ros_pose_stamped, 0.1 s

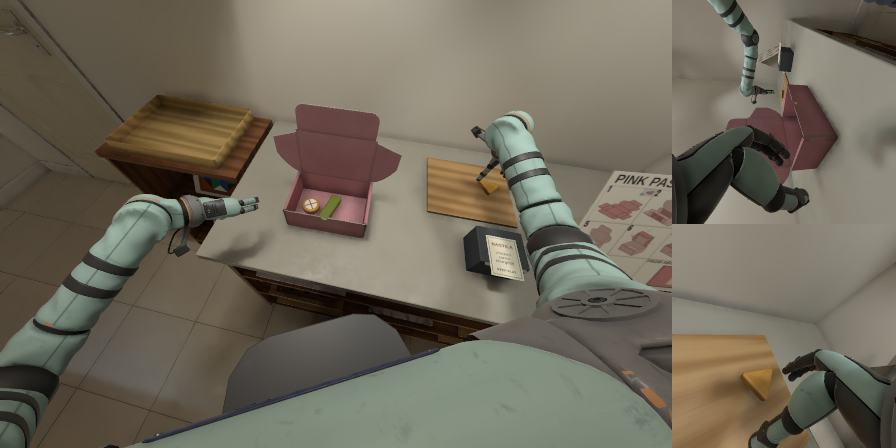R 465 -620 899, 0 1 -100, 2 -100 -1, 77, tips 12 -6 105, 18 84 105, 3 84 105. L 492 115 932, 63 -24 -74, 13 97 -20, 41, tips 13 -13 105, 18 -66 105, 3 -67 105. Base. Head -14 53. Camera 107 -19 1397, 51 -15 -85, -25 -97 2
right_pose: {position: {x: 0.4650, y: -0.6205, z: 0.8995}, orientation: {x: -1.000, y: -0.011, z: 0.001, w: 0.007}}
right_gripper: {position: 0.0769}
right_thumb: {thumb_x: 0.0123, thumb_y: -0.0056, thumb_z: 0.1046}
right_index: {index_x: 0.0178, index_y: 0.0843, index_z: 0.1053}
right_middle: {middle_x: 0.0034, middle_y: 0.0836, middle_z: 0.1054}
left_pose: {position: {x: 0.4919, y: 0.1152, z: 0.9318}, orientation: {x: 0.029, y: 0.933, z: -0.116, w: 0.340}}
left_gripper: {position: 0.0414}
left_thumb: {thumb_x: 0.0127, thumb_y: -0.0125, thumb_z: 0.1046}
left_index: {index_x: 0.0179, index_y: -0.0662, index_z: 0.1051}
left_middle: {middle_x: 0.0034, middle_y: -0.0668, middle_z: 0.1053}
base: {forward: 0.0000, left: 0.0000, turn_left: 0.000}
head: {pan: -0.250, tilt: 0.929}

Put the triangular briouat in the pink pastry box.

right_pose: {position: {x: 0.4671, y: -0.6631, z: 0.8983}, orientation: {x: -0.999, y: 0.037, z: -0.002, w: 0.002}}
right_gripper: {position: 0.0767}
right_thumb: {thumb_x: 0.0123, thumb_y: -0.0057, thumb_z: 0.1046}
right_middle: {middle_x: 0.0034, middle_y: 0.0839, middle_z: 0.1054}
left_pose: {position: {x: 0.4918, y: 0.1152, z: 0.9317}, orientation: {x: 0.029, y: 0.933, z: -0.117, w: 0.339}}
left_gripper: {position: 0.0418}
left_thumb: {thumb_x: 0.0128, thumb_y: -0.0122, thumb_z: 0.1046}
left_index: {index_x: 0.0179, index_y: -0.0661, index_z: 0.1051}
left_middle: {middle_x: 0.0034, middle_y: -0.0664, middle_z: 0.1052}
base: {forward: 0.0000, left: -0.0001, turn_left: 0.000}
